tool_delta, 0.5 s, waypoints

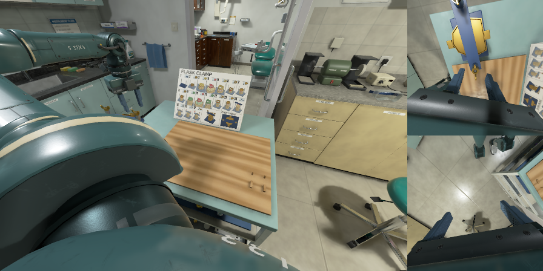R 428 190 -47, 0 100 0, -64 0 77, 110. L -278 280 510, 0 100 0, 66 0 75, 48. Base. Head 50 40. Camera 515, 0 65 76, 100 0 0

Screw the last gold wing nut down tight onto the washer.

R500500500500500500500 L500500509500500500480 B500500500
